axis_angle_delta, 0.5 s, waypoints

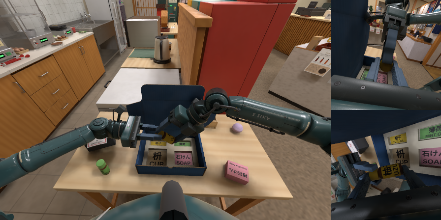R 405 7 159, -1 64 -77, 1 -77 -64, 75. L 404 40 168, 0 -100 -8, -100 0 1, 28. Base. Camera 113 4 537, 75 3 -66, 4 -100 0

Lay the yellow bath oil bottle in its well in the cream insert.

right position: 0.0 -0.1 0.0; rotation: 0.68 -0.11 -0.73 0.7; gripper: 7.3
left position: 0.0 0.0 0.1; gripper: 5.0
base: 0.0 -0.1 0.1
